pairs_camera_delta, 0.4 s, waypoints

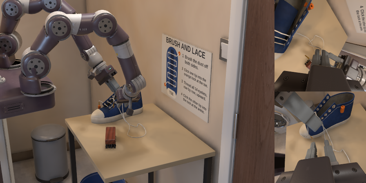R -68 55 1748, -28 39 88, 94 -6 33, 24. L -86 3 1780, 59 80 6, 59 -38 -71, 6. Base. Camera 782, -1 -94 -35

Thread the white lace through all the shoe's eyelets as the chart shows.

R: position x=-7 y=-8 z=+4 rotation rx=-1.1 ry=+0.3 rz=-0.9 | L: position x=-5 y=+0 z=+0 rotation rx=+8.2 ry=-9.5 rz=-3.6 grip=+1 | base forward=+0 left=+0 turn_left=+0.0
